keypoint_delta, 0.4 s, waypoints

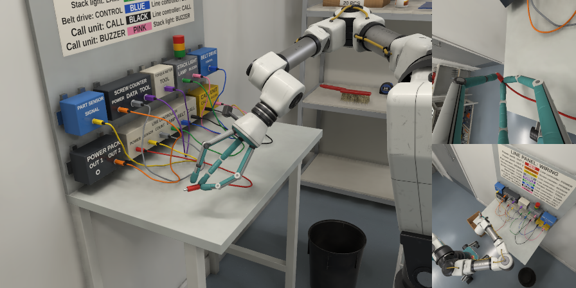R -51 498 880, -69 66 -30, 61 75 26, 13, tips 0 -25 200, 7 1 197, -7 1 197. Base. Camera 584, -2 41 91, 100 4 0

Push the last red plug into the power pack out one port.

R471497476485501570482494554i488499496m512499496 B500500500
